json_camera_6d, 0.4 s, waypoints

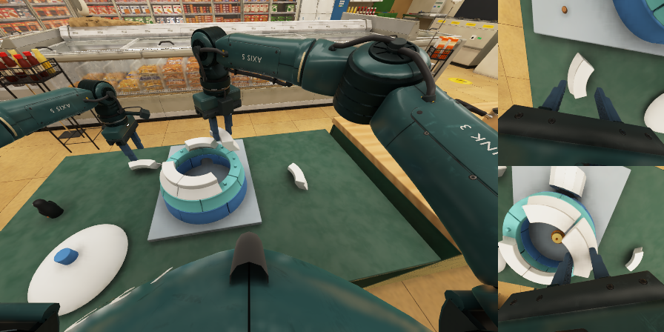R -77 -96 486, 0 70 71, 77 -45 45, 32. L -404 -51 595, 0 69 72, 10 72 -69, 54. Base. Head 0 46. Camera 481, 0 -70 -72
{"right": {"position": [-0.077, -0.096, 0.486], "rotation": [-0.637, -0.552, 0.538, 0.771, -0.454, 0.447], "gripper": 0.032}, "left": {"position": [-0.404, -0.051, 0.595], "rotation": [0.995, -0.071, 0.066, 0.097, 0.716, -0.691], "gripper": 0.054}, "base": [0.000, 0.000, 0.000], "head": [0.000, 0.799]}

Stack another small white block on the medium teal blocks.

{"right": {"position": [-0.078, -0.086, 0.495], "rotation": [-0.637, -0.557, 0.533, 0.771, -0.458, 0.443], "gripper": 0.000}, "left": {"position": [-0.404, -0.051, 0.595], "rotation": [0.995, -0.071, 0.066, 0.097, 0.716, -0.691], "gripper": 0.054}, "base": [0.000, 0.000, 0.000], "head": [0.001, 0.799]}
